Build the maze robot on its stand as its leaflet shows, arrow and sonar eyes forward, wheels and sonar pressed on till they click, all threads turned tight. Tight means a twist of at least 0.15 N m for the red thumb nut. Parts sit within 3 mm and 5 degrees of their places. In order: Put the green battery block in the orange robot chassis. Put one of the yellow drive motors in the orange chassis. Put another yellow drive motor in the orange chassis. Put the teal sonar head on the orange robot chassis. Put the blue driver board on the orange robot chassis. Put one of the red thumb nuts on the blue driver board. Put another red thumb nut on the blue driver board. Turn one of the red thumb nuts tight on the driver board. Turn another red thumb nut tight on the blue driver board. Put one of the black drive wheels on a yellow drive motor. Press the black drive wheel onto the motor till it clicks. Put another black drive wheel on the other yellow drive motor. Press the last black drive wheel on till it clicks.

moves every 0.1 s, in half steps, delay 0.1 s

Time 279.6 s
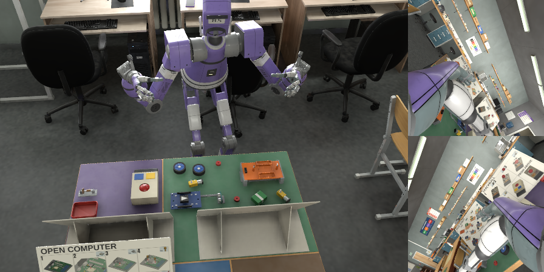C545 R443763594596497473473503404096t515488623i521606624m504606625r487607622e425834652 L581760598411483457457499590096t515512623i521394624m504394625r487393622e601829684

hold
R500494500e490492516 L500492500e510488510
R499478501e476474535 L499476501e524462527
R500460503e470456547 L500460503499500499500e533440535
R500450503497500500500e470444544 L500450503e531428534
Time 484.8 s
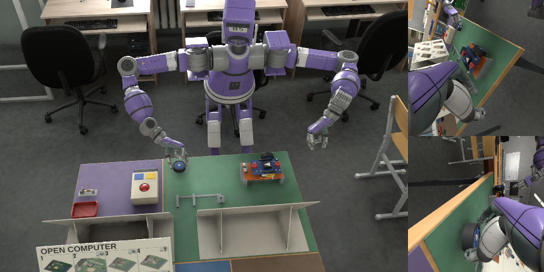C545 R467831542520567428596500526033t515513624i516579626m506545563r490543555e409759625 L618802540516587453599484504017t515476624i515431625m507457574r490460566e659756629

R497464514
R497472511e496498527
R499484507e499494513
Rt503530494
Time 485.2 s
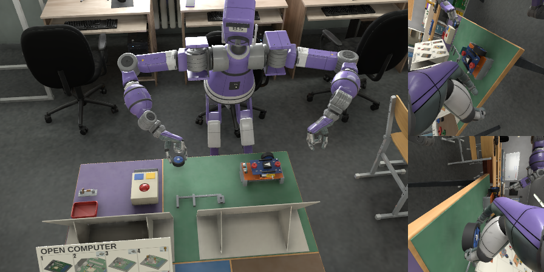C545 R467826544519567428597500526033t514513624i516579626m506545563r490543555e408759631 L618802540516587453599484504017t515476624i515431625m507457574r490460566e659755629

hold
hold
Rt504529494i502471492 B504501500
B514505500
B529510500
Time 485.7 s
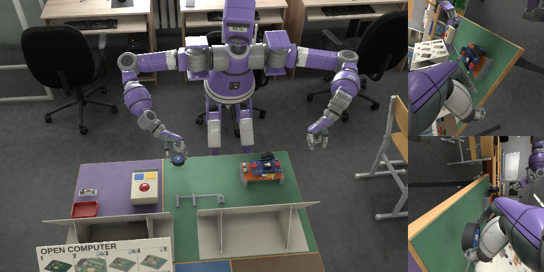C545 R467825544520567428596500526033t515513624i516578625m506545563r490543555e409759629 L619801539516587453599484504017t515476624i515431625m507457574r490460566e660755627

B543515499
Rt501528494i503472493 B553518499
B556520499
Rt501527495i503473494 B553519499
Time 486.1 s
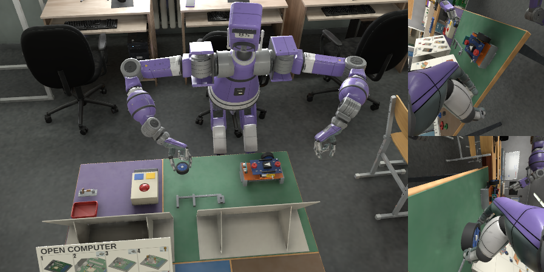C545 R475826526519567428597500526034t517513624i515578625m506545563r490543555e418759610 L627802521516587453599484504017t515476624i515431625m507457574r490460566e669755608

B547516499
B535512500
B521507500
hold
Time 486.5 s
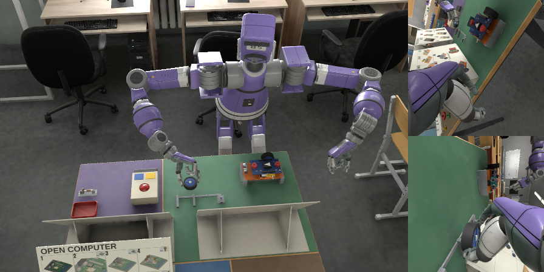C545 R483826508519567428597500526034t517513624i515578625m506545563r490543555e425759595 L634802503515587454599484503017t515476624i515431625m507457574r490460566e676755592

Rt500528495
hold
Rt500529494i503472493
hold
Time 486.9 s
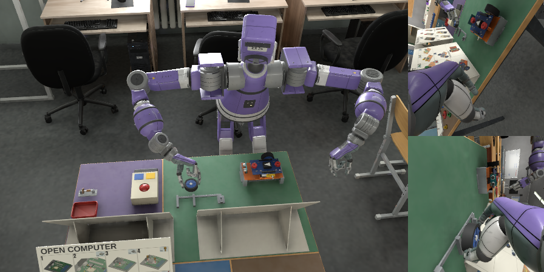C545 R482826509519567428597500526034t515513625i515578625m506545563r490543555e424759595 L634802504516587453599484503017t515476624i515431625m507457574r490460566e675755592

hold
Rt502531493i503470492
hold
hold
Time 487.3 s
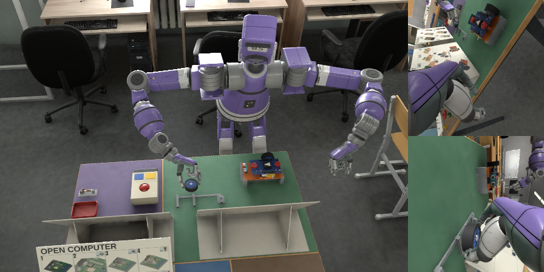C545 R483826509519567428597500526034t515513624i514578625m506545563r490543555e425759595 L634802503516587453599484503017t515476624i515431625m507457574r490460566e675755592

R521480499513500501500
R545460497528502503500t502529494i505471493
R572448496544502504500
R589448493552504507500t501528495i504472494
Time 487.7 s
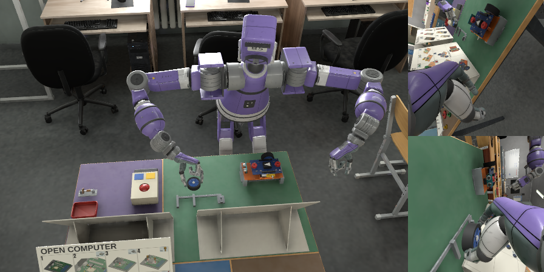C545 R488821509518576437597498525034t515513624i514578625m506545563r490543555e425757588 L634802503516587453599484503017t515476624i515431625m507457574r490460566e675755592

R605460491558504507500
R615474493561504507500e546462357
R619488494561506510500
R619494491558506510500
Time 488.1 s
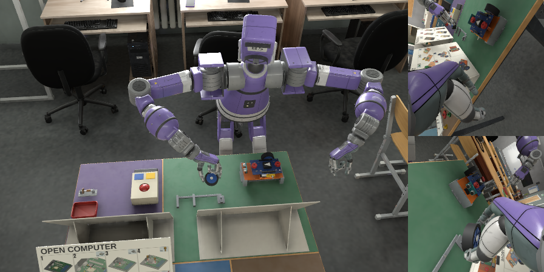C545 R510815508512595472597493521034t514512625i514578625m506545563r490543555e434750561 L634802503516587453599484503017t515476624i515431625m507457574r490460566e675756592

R623498493559506508500t502527495i504474494
R624500491559506508500e619486375
R622502491558504510500
R620504493557504511500t502531493i503471492
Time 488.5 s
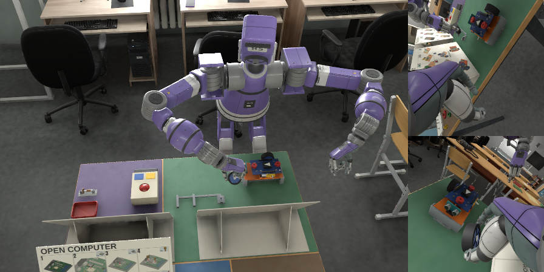C545 R535814508505599514599493514034t514512624i516578626m506545563r490543555e457747535 L634801503516587453599484504017t515476624i515431625m507457574r490460566e675755592

R622508494557504511500t503533492i503469491e636548423
R619508494554504511500i503468491e637568442
R605518497548504511500e627580463
R589526498541504510500e615580481
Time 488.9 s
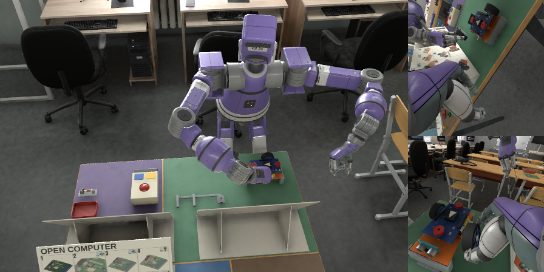C545 R559815509497585552599497510033t514513624i516578625m506545563r490543555e485759523 L634802503516587453599484503017t515476624i515431625m507457574r490460566e675755592

R558540501528504506500t503531493i503470492e583570496
R531548506514502503500t503529494i503472493e548552503
R508544506504500501500t503527495i503473494
R501536504t502526495i502474494
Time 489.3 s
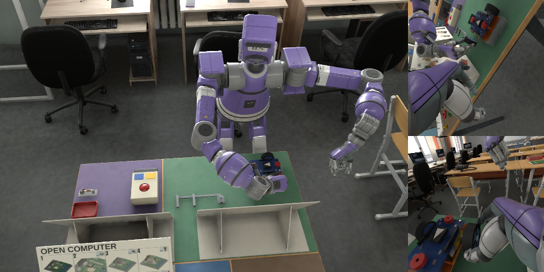C545 R570823510495574567600499508034t515513624i516578625m506545563r490543555e498771522 L634802503516587453599484503017t515476624i515431625m507457574r490460566e675755592

R500518503i502475494
Rt502525495
Ri503476495
R499500499
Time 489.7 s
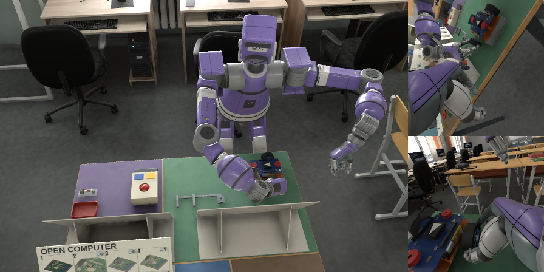C545 R570826510495574567600499508034t515512624i515578625m506545563r490543555e498772523 L634802503516587453599484503017t515476624i515431625m507457574r490460566e675755592

Rt503529494i503472493
R503500500t503530494i503471493
R507500501t503531494
R507500501
R507500501503502500500t503530494
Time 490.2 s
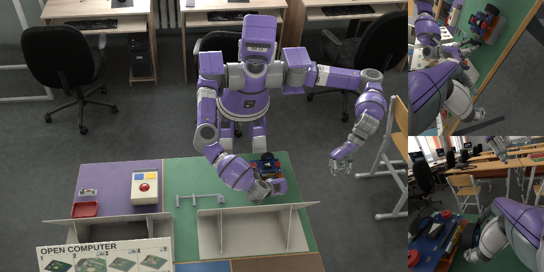C545 R570826510495575566600499508034t515513624i516578625m506545563r490543555e499772523 L634802503516587453599484503017t515476624i515431625m507457574r490460566e675755592

R504500504
R500500508t503529494i503472493
R499498510
R499498510
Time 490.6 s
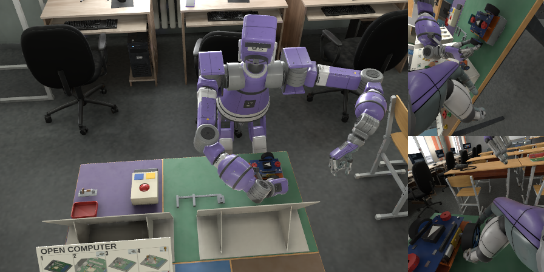C545 R571826512495574567600499508034t515513624i516578626m506545563r490543555e498773523 L634802503516587453599484503017t515476624i515431625m507457574r490460566e675755592

R500500508
R500500508t503531494i502471492
R500500511
R500500511
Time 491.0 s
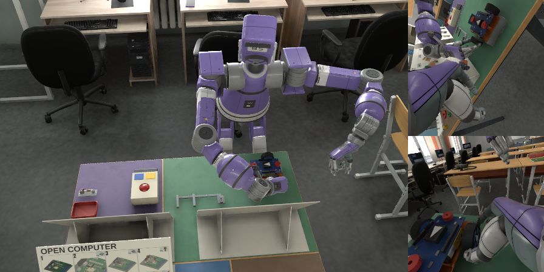C545 R571826513495574567600499507034t515513624i516578625m506545563r490543555e496773523 L634802503516587453599484503017t515476624i515431625m507457574r490460566e675755592

Rt503530494
R499500501t503529494i503472493
hold
R500500500
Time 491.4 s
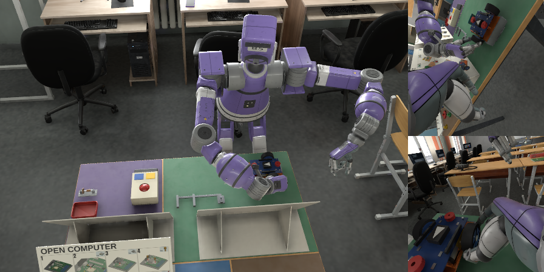C545 R571826514495574567600499508034t516512624i516578625m506545563r490543555e495773523 L634802503516587453599484503017t515476624i515431625m507457574r490460566e675755592

hold
Rt501522497i501479496
R499500501t500508499i500493499
R500500503t500499500i500501500
R500500503t500499500i501501500
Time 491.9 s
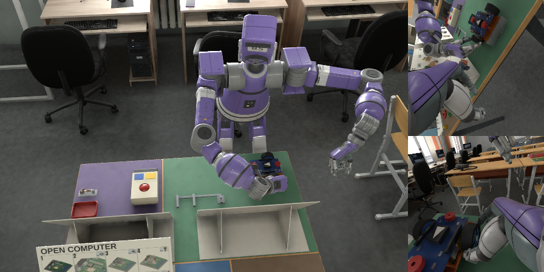C545 R571826514495574567600499508035t516512624i515579625m506545563r490543555e495773523 L634802503516587453599484503017t515476624i515431625m507457574r490460566e675755592

R500500503t500498500i501501500
R500500500t500498500i500502500
R500500494t500495500i500505500m500500502r500499502
R501500484t500497500m500499506r500499505
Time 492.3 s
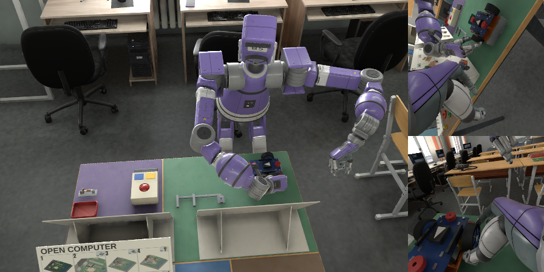C545 R571826515495574567600499507039t516509624i516581625m506545563r490543556e495773523 L634802503516587453599484503017t515476624i515431625m507457574r490460566e675755592

R501500479t500499500r500497506
R499500476i499501500m500500506r500498506
R493500479t499501500m500500506r500499505
R479500482t499501500r500500504
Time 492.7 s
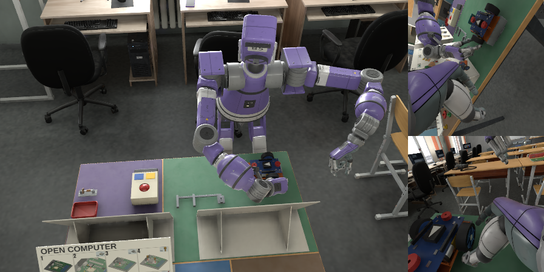C545 R571826510495574568600499508043t516507624i515585625m506544570r490540563e499773523 L634802503516587453599484503017t515476624i515431625m507457574r490460566e675755592

R466500489
R458500494t500501500m500500501
R458500500
R472500506
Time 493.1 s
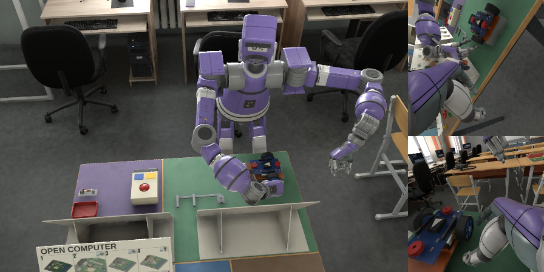C545 R564826508496574567600499507042t515508624i515585625m506544574r490540566e493773523 L634802503516587453599484503017t515476624i515431625m507457574r490460566e675755592

R490500510
R499500513
R499502513
R497502511
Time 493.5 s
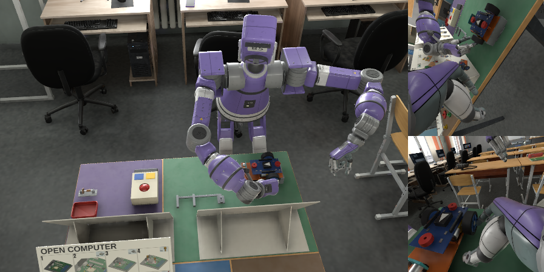C545 R561826510495574567600499507041t515508624i515585625m506544574r490540566e490773524 L634802503516587453599484503017t515476624i515431625m507457574r490460566e675755592

R499502513
R501504516
R501504518i502499500
R500506520i503499500
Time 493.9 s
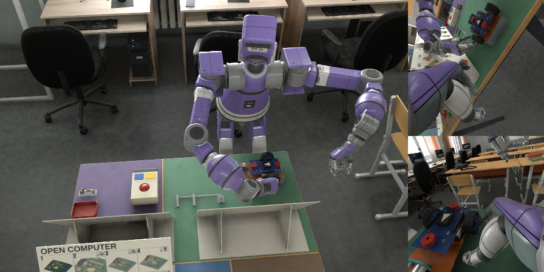C545 R561826511497574567600499506041t515508624i512586625m506544574r490540566e488773524 L634802503516587453599484503017t515476624i515431625m507457574r490460566e675755592

R499506521i504499501
R499506521501494501500i505498501
R500504520
Ri506496501
